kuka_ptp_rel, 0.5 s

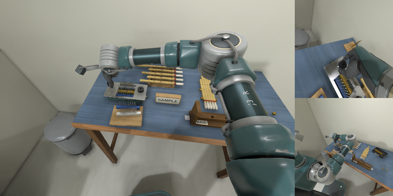R joints 96 15 -102 88 -118 60 -113, 610 102 78, 0 1 -100, 96 29 0, 14, tips 16 26 124, 16 65 125, 7 45 62, -10 43 56, -22 42 51. Torso joints 581. Base. Head -8 50. Camera 130 -12 517, 63 -9 -77, -14 -99 0

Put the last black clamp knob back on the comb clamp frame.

PTP_REL {A1 -0.89, A2 -0.11, A3 -0.50, A4 -0.37, A5 -0.96, A6 -0.71, A7 0.35}
GRIP(0.0)
